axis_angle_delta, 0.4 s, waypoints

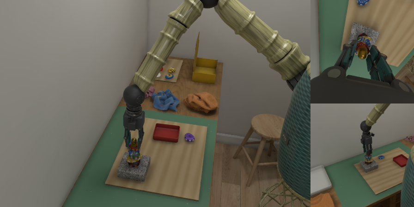R 753 -176 181, 0 0 -100, -99 17 0, 38. Camera 695 935 1112, -2 -83 -55, -100 0 3

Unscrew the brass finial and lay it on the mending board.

position: 0.1 0.0 0.1; rotation: 0.00 0.00 -1.00 28.3
